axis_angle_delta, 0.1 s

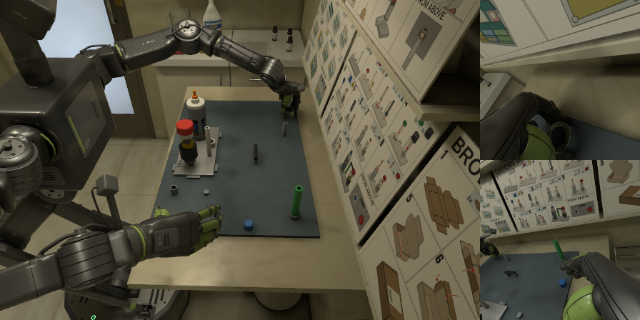R 402 -280 180, -1 82 -57, 100 1 -1, 96, tips 15 -12 123, 21 106 124, 4 106 125, -13 107 122, -28 104 102. L 674 316 27, 0 0 -100, -66 -75 0, 36, tips 15 -19 125, 24 -70 126, 6 -70 125, -10 -41 65, -22 -39 59. Base. Camera 518 -675 674, -2 74 -67, 100 2 0

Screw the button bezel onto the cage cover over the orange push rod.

right position: 0.0 0.0 0.0; thumb: 0.0 0.0 0.0
left position: 0.0 0.0 0.0; gripper: 2.0; thumb: 0.0 -0.4 0.0; index: 0.0 0.3 -0.1; middle: 0.0 0.0 0.0; ring: 0.0 0.0 0.0; little: 0.1 0.0 -0.1
base: 0.0 0.0 0.0
